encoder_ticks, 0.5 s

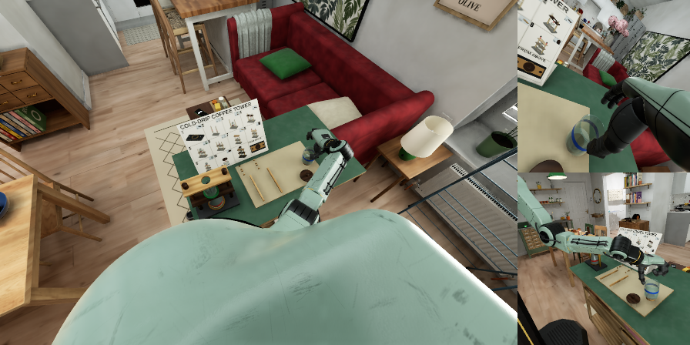R joints 73 32 58 40 -55 -56, 413 -633 149, 21 -12 -97, 84 -48 24, 88, tips 20 2 149, 31 110 150, 8 110 150, -13 49 80. Torso joints 839. Camera 84 -41 953, 40 -30 -86, -60 -80 0
2878,2410,2713,2503,1417,1410,88,20,2,149,31,110,150,8,110,150,-13,49,80,839

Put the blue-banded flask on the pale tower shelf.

2875,2415,2672,2509,1445,1394,88,20,2,149,31,110,150,8,109,150,-13,49,79,839
